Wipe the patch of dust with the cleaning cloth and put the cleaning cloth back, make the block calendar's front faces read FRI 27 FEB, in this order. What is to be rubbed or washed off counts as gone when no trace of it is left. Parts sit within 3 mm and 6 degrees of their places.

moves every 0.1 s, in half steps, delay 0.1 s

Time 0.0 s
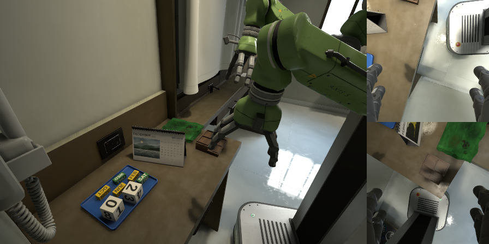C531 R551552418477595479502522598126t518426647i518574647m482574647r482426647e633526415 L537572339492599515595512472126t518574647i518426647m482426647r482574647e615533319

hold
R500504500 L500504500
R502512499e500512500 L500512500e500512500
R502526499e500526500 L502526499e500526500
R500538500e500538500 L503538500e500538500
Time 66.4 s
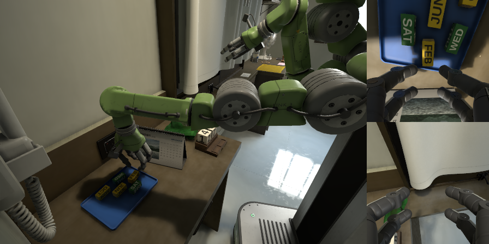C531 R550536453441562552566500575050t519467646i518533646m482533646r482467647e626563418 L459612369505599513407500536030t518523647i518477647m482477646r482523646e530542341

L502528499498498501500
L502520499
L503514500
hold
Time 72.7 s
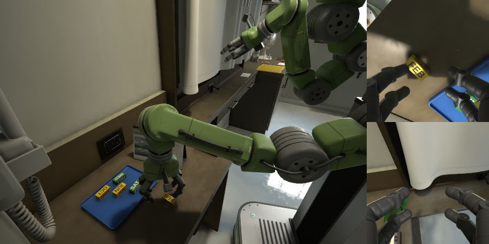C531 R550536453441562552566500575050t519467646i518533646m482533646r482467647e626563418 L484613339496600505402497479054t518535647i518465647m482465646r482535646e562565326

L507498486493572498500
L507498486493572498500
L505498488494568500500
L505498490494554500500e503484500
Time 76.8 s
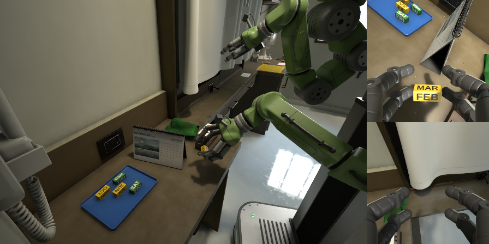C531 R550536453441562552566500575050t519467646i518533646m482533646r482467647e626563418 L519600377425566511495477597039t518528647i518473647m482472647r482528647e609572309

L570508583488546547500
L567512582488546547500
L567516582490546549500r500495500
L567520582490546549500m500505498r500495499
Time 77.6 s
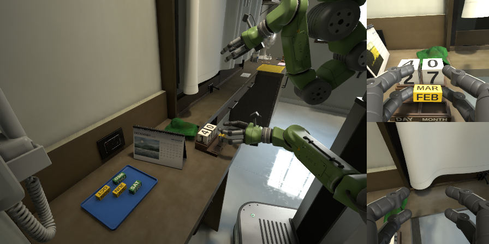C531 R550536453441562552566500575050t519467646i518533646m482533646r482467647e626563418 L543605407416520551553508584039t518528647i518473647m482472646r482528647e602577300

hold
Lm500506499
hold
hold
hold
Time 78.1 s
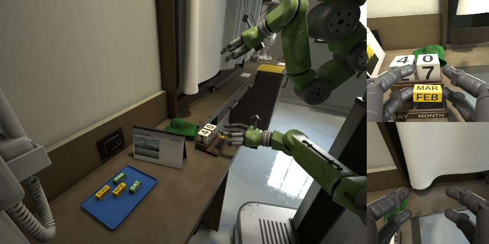C531 R550536453441562552566500575050t519467646i518533646m482533646r482467647e626563418 L544607408417519553555509583039t518528647i518473647m482472646r482528647e601578300

L500500500
L498500501
Lm500507500r500493499
L499500498
Lr500493498
hold
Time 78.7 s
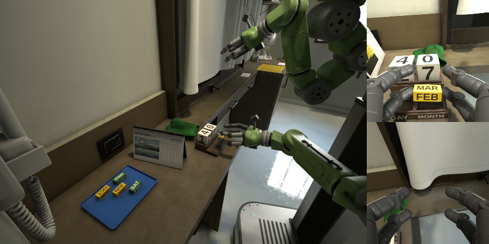C531 R550536453441562552566500575050t519467646i518533646m482533646r482467647e626563418 L544607408417519553555509583039t518528647i518473647m482472647r482528647e602578300

Lm500507498
hold
L501502502499498498500
L501506502497498497500
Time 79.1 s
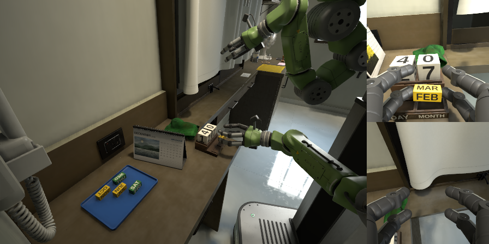C531 R550536453441562552566500575050t519467646i518533646m482533646r482467647e626563418 L544607408417519553555509583039t518528647i518473647m482472647r482528647e602578300

L500510503496498493500
L500510503496496493500m500508498r500493498
L500510503498496494500
L500510500
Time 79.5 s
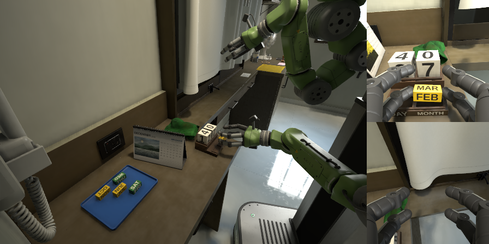C531 R550536453441562552566500575050t519467646i518533646m482533646r482467647e626563418 L544609409417523551554508584039t518528647i518473647m482472647r482528646e601578302

L502512499499500498500r500492499
L502510499
L500506503
L498502507
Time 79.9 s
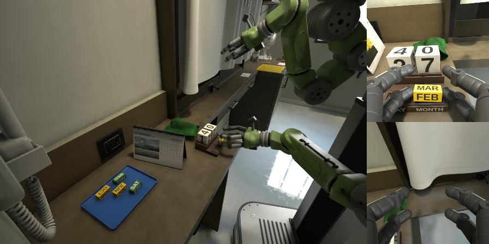C531 R550536453441562552566500575050t519467646i518533646m482533646r482467647e626563418 L544611409417525550553508584039t518528647i518473647m482472647r482528647e601579302

L498502510
L499502508502500499500r500491498
L498502504506500498500m500508498
L499502498509500495500
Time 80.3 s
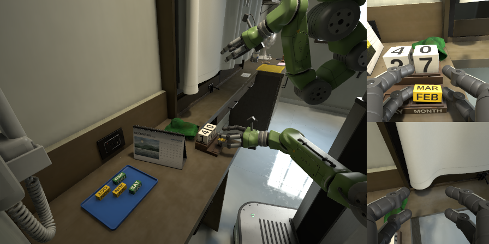C531 R550536453441562552566500575050t519467646i518533646m482533646r482467647e626563418 L543612410417525550553508584039t518528647i518473647m482472647r482528647e601579304

L498506494510500494500
L498506494509500495500
L499504496505500496500
L502504499m500508498
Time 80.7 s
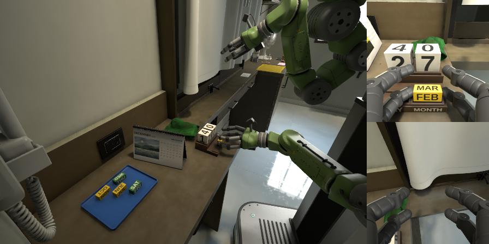C531 R550536453441562552566500575050t519467646i518533646m482533646r482467647e626563418 L543612410418524552553501585039t518528647i518473647m482472647r482528647e602579303

L502504499
hold
L502500499r500491498
hold
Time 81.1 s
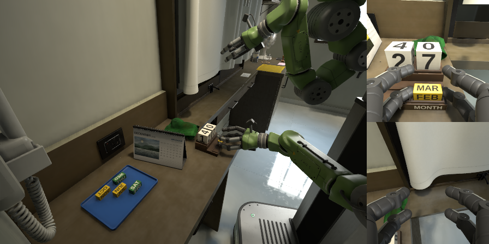C531 R550536453441562552566500575050t519467646i518533646m482533646r482467647e626563418 L543613410418525552553500585039t518528647i518473647m482472647r482528647e602579303

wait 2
Lt500505500i500495500m500502498r500496498
Lm500501498r500498498
Li500495500
Lm500501499r500499499
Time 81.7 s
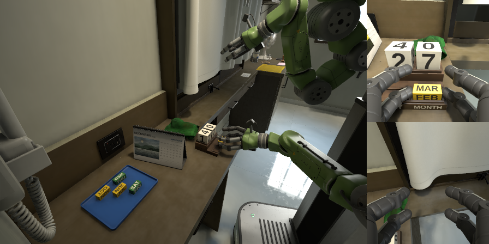C531 R550536453441562552566500575050t519467646i518533646m482533646r482467647e626563418 L543613409418525552553500585047t518532647i518469647m482471645r482528646e602579303

Lm500500499r500501500
Lm500499500
Lm500499501r500501501
Lm500498502r500502501
Lm500498501r500503501
hold
Lm500499500r500502500
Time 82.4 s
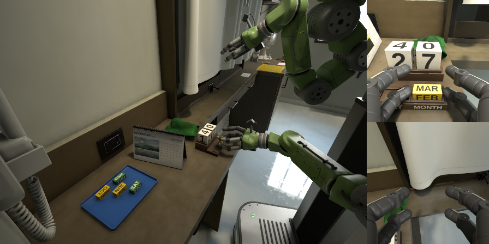C531 R550536453441562552566500575050t519467646i518533646m482533646r482467647e626563418 L543613409418525552553500585049t518533647i518467647m482468646r482531646e602579303

L500490500
L502474499
L499464487507494496500
L495464467521482487500
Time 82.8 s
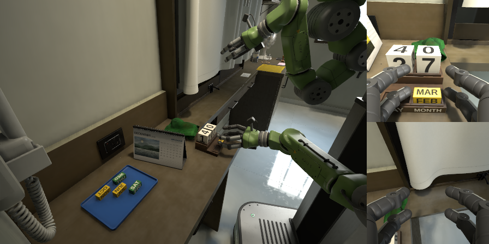C531 R550536453441562552566500575050t519467646i518533646m482533646r482467647e626563418 L543610409418525552553499585050t518533647i518467647m482468646r482533646e602579302

L491470447533470480500
L487478434540462473500
L485484425543456470500
L484488424546454471500
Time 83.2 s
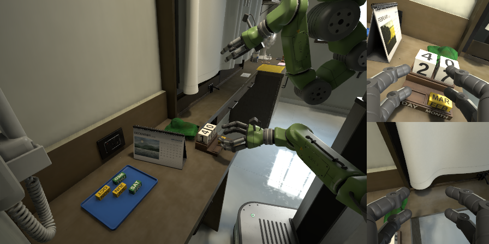C531 R550536453441562552566500575050t519467646i518533646m482533646r482467647e626563418 L541605398413528540532472590050t518533647i518467647m482468646r482533646e602577298

L482488425547454472500
L479490428549454474500
L476490433548452476500
L473492439548450479500
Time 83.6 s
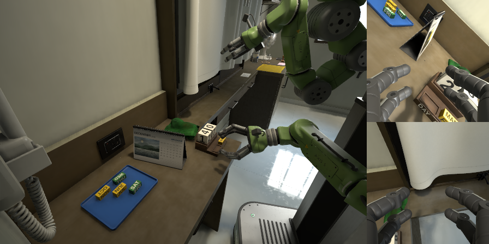C531 R550536453441562552566500575050t519467646i518533646m482533646r482467647e626563418 L537602382409536522496440580050t518533647i518467647m482468646r482533646e603575293

L471492443548450482500
L468492445549448484500
L467494447548448485500
L467494450548448488500
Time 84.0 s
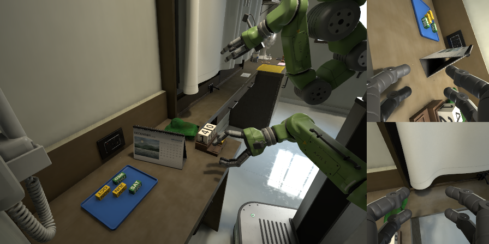C531 R550536453441562552566500575050t519467646i518533646m482533646r482467647e626563418 L531601370410543504464420547050t518533647i518467647m482468646r482533646e607575293

L464496452546448489500
L460496458547448490500
L459498462547448493500
L456498464544446496500
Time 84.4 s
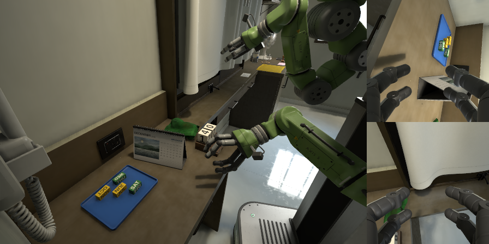C531 R550536453441562552566500575050t519467646i518533646m482533646r482467647e626563418 L524601360415552488448415502050t518533647i518467647m482468646r482533646e611577299

L454500469543444497500
L451500471544444499500
L449500472543444500500
L448502474541444501500
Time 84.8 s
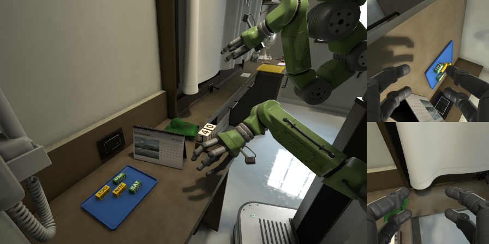C531 R550536453441562552566500575050t519467646i518533646m482533646r482467647e626563418 L514601353424559474455423456050t518533647i518467647m482468646r482533646e609580309

L446502478540442503500
L442504482539442506500
L440504486538440507500
L438506487538440507500
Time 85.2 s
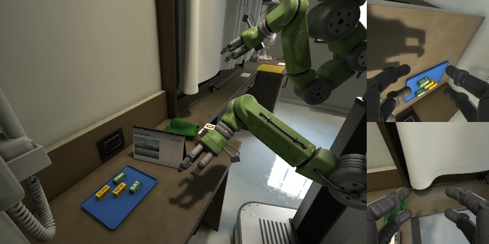C531 R550536453441562552566500575050t519467646i518533646m482533646r482467647e626563418 L503602349436567463482440422050t518533647i518467647m482468646r482533646e600581321

L438506490535440507500
L435506493533440508500
L432506495533438511500
L431508500533438511500
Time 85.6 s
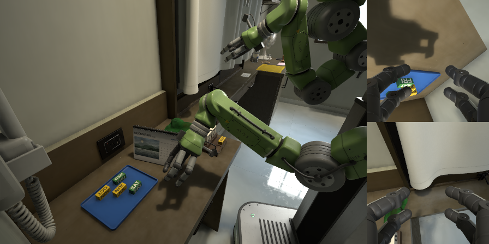C531 R550536453441562552566500575050t519467646i518533646m482533646r482467647e626563418 L490604347450574455522461411050t518533647i518467647m482468646r482533646e585580332

L429510504530438511500
L426510506529438512500
L424512508527438513500
L427510508525438513500
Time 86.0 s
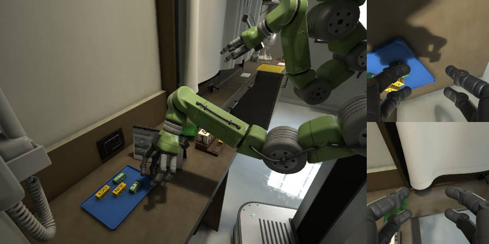C531 R550536453441562552566500575050t519467646i518533646m482533646r482467647e626563418 L475607347465580452563482424050t518533647i518467647m482468646r482533646e566574341

L434510507523444512500
L444508506519454510500
L459506504515466508500
L476502505511480506500
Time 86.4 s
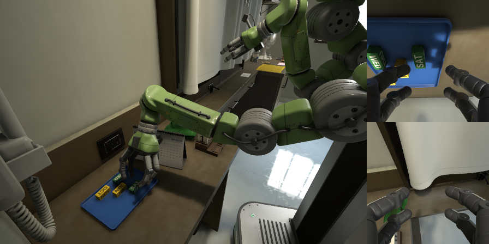C531 R550536453441562552566500575050t519467646i518533646m482533646r482467647e627563418 L462609349477585453588496452050t518533647i518467647m482468646r482533646e548563346

L489500502507490505500
L497500500504496502500
hold
hold
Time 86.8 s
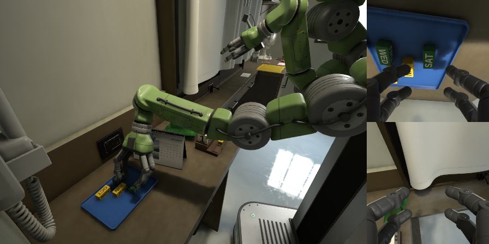C531 R550536453441562552566500575050t519467646i518533646m482533646r482467647e627563418 L459610349479587455591500459050t518533647i518467647m482468646r482533646e543559347

hold
L502510499500502500500t500495500i500505500m500505500r500495500
L503522497500504500500r500490500
L503530497t500494500i500505500r500495500
L503528497t500494500i500506500m500504500r500495500
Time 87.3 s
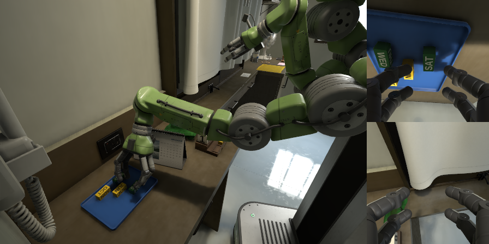C531 R550536453441562552566500575050t519467646i518533646m482533646r482467647e627563418 L459612349479587455590500457043t518529647i518470647m482471646r482529646e543560346

L503522500i500506500m500504500r500497500
L503514500t500499500i500501500m500501500r500499500
L500504500t500495499i500506498m500506499r500494499
Lt500499500i500501500m500502500r500499500
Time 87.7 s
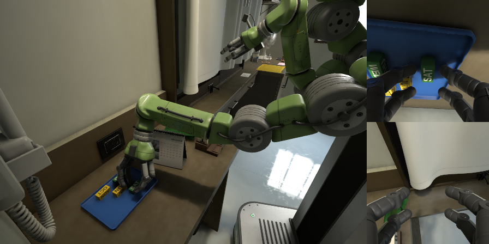C531 R550536453441562552566500575050t519467646i518533646m482533646r482467647e627563418 L460617349479587455590500457032t518524647i518476647m482475646r482524646e544561346

Li500501500
hold
Lt500501500
hold
hold
L504498499
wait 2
